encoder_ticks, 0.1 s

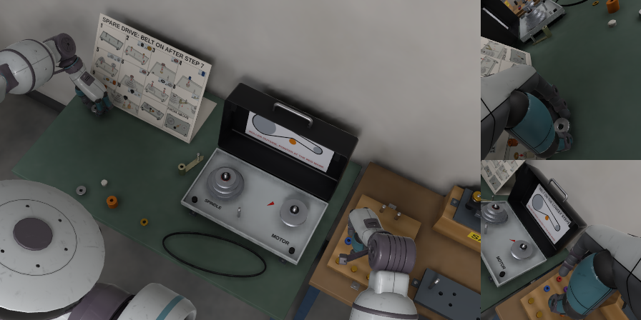R joints 7 64 15 118 78 -78 -8, 521 -458 1125, 0 0 -100, 87 49 0, 20, tips 21 30 153, 22 86 154, 9 55 93. L joints 74 51 -94 48 134 -71 -110, 675 508 820, 0 1 -100, 0 100 1, 23, tips 21 -32 154, 34 -74 155, 8 -76 155. Torso joints 565. Base. Camera -144 -411 2537, 45 20 -87, 48 -88 5
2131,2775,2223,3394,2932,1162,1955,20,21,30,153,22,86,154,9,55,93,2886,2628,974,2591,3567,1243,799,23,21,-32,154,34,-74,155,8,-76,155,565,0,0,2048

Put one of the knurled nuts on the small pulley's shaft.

2133,2775,2222,3395,2932,1162,1955,20,21,29,153,23,87,154,9,54,93,2888,2630,977,2594,3568,1240,800,8,23,-52,149,32,-67,153,9,-68,151,565,0,0,2048
